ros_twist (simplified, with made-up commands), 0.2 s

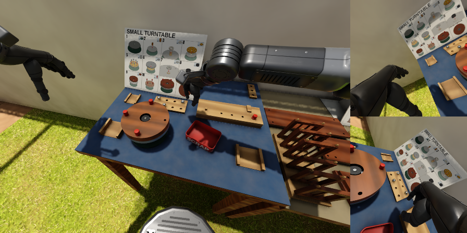R 538 -8 124, 0 0 -100, 86 51 -1, 19, tips 15 24 124, 15 71 125, 7 44 74, -10 41 66, -21 39 60. L 464 419 222, 0 0 -100, -100 0 0, 96, tips 15 12 123, 21 -106 124, 4 -106 125, -13 -107 122, -28 -104 102. Base. Head 6 40. Camera 156 10 464, 65 7 -76, 10 -100 -1

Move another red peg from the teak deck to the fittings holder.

right_twist: {linear: {x: -0.007, y: 0.283, z: 0.052}, angular: {x: -0.02, y: -0.01, z: 0.53}}
right_gripper: {position: 0.018}
right_thumb: {thumb_x: 0.000, thumb_y: 0.000, thumb_z: 0.000}
right_index: {index_x: 0.000, index_y: 0.000, index_z: 0.000}
right_middle: {middle_x: 0.000, middle_y: 0.000, middle_z: 0.000}
right_ring: {ring_x: 0.000, ring_y: 0.000, ring_z: 0.000}
right_little: {little_x: 0.000, little_y: 0.000, little_z: 0.000}
left_twist: {linear: {x: 0.000, y: 0.000, z: 0.000}, angular: {x: 0.00, y: 0.00, z: 0.00}}
left_gripper: {position: 0.096}
left_thumb: {thumb_x: 0.000, thumb_y: 0.000, thumb_z: 0.000}
left_index: {index_x: 0.000, index_y: 0.000, index_z: 0.000}
left_middle: {middle_x: 0.000, middle_y: 0.000, middle_z: 0.000}
left_ring: {ring_x: 0.000, ring_y: 0.000, ring_z: 0.000}
left_little: {little_x: 0.000, little_y: 0.000, little_z: 0.000}
cmd_vel: {linear: {x: 0.000, y: 0.000}, angular: {z: 0.00}}
head: {pan: 0.00, tilt: 0.00}
